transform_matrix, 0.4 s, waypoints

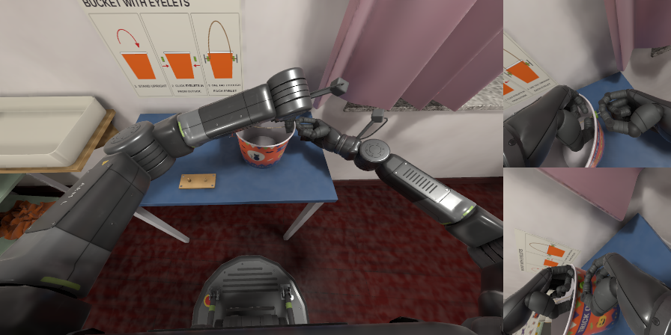R 544 -143 116, 7 99 9, 95 -4 -32, 0, tips 18 40 106, 20 52 108, 6 45 63, -10 42 56, -22 41 51. L 546 -121 116, 6 -21 -98, -99 -12 -3, 2, tips 18 -34 106, 18 -59 108, 7 -44 71, -10 -41 64, -21 -40 58. Base. Head -2 47. Camera 159 -5 490, 54 -2 -84, -3 -100 0
right matrix: 0.314 0.947 0.072 0.544 -0.104 -0.042 0.994 -0.143 0.944 -0.319 0.085 0.116; gripper: 0.000; thumb: 0.018 0.040 0.106; index: 0.020 0.052 0.108; middle: 0.006 0.045 0.063; ring: -0.010 0.042 0.056; little: -0.022 0.041 0.051
left matrix: 0.107 -0.993 0.057 0.546 -0.972 -0.117 -0.206 -0.121 0.211 -0.033 -0.977 0.116; gripper: 0.002; thumb: 0.018 -0.034 0.106; index: 0.018 -0.059 0.108; middle: 0.007 -0.044 0.071; ring: -0.010 -0.041 0.064; little: -0.021 -0.040 0.058
base: 0.000 0.000 0.000
head: -0.028 0.822

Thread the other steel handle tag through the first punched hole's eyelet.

right matrix: 0.308 0.949 0.071 0.545 -0.096 -0.043 0.994 -0.164 0.947 -0.313 0.078 0.113; thumb: 0.019 0.046 0.103; index: 0.021 0.047 0.105; middle: 0.007 0.044 0.062; ring: -0.010 0.042 0.057; little: -0.021 0.041 0.052
left matrix: 0.108 -0.993 0.056 0.546 -0.972 -0.117 -0.205 -0.112 0.210 -0.033 -0.977 0.121; gripper: 0.001; thumb: 0.018 -0.035 0.106; middle: 0.007 -0.044 0.073; ring: -0.010 -0.041 0.066; little: -0.021 -0.039 0.059
head: -0.027 0.820
